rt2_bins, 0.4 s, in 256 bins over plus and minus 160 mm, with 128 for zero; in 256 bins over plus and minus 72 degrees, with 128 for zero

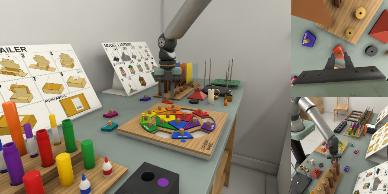R 599 -203 815, 0 0 -100, -86 -50 0, 28. Base. Camera 284 486 1040, 50 -81 -29, -85 -52 -3

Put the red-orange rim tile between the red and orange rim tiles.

0 128 128 121 128 128 128 191 128 128 128
